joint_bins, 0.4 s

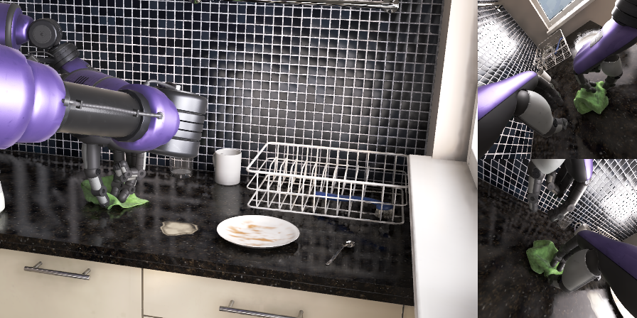R joints 77 -19 -96 79 -144 79 -97, 587 397 34, 5 3 -100, 92 38 6, 23, tips 27 56 218, 42 106 220, 11 106 219, -17 70 116, -37 69 104. L joints 78 90 -82 117 89 -47 -3, 626 577 135, 0 0 -100, -87 50 0, 45, tips 26 -47 218, 41 -117 220, 11 -117 219, -17 -70 115, -37 -69 104. Torso joints 507. Camera -12 -1170 614, 52 81 -27, 85 -53 4

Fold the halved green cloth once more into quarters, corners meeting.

128 128 128 128 128 128 128 14 128 132 128 128 122 128 128 123 128 128 128 128 128 128 128 128 128 128 128 128 128 128 68 128 128 128 128 128 128 128 128 128 128 128 128 128 128 128 128
